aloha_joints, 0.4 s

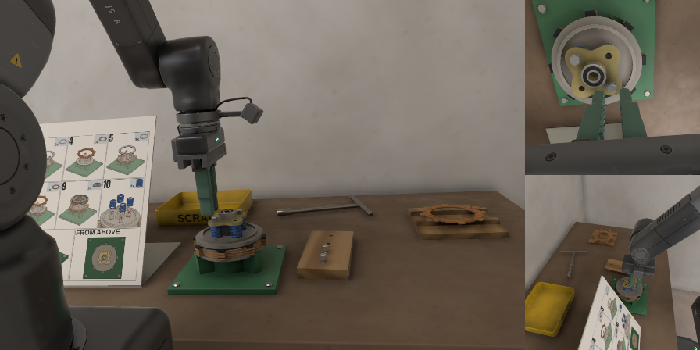R joints 5 33 110 0 37 85, 422 -99 941, 0 0 -100, -100 -1 0, 14. Torso joints 512. Base. Camera -218 -307 1128, 96 17 -21, 16 -98 -8
[0.091, 0.569, 1.922, -0.007, 0.650, 1.479, 0.13, 0.512, 0.000, 0.000, 0.000]

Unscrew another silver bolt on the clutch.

[0.094, 0.596, 1.923, 0.008, 0.625, 1.456, 0.00, 0.512, 0.000, 0.000, 0.000]
